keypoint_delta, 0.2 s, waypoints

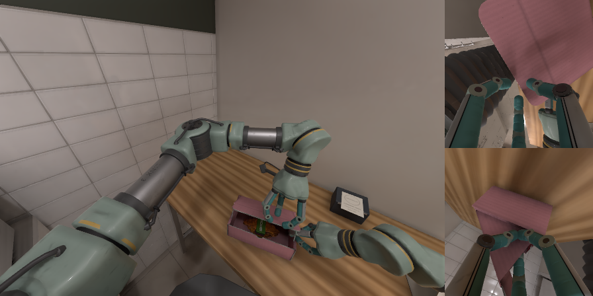R 255 527 277, -43 75 50, -68 9 -72, 5, tips 0 -10 146, 6 1 146, -13 8 149. L 159 396 259, -19 95 -24, 33 29 90, 31, tips 0 23 147, 20 -12 146, -20 -12 147. Base. Camera 1429, 0 52 85, 100 0 0

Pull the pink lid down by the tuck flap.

R499500501496501497502500503t500502499i495500498m509495495 L500500500497499497500502505t500500501i500500500m499500500 B500500500
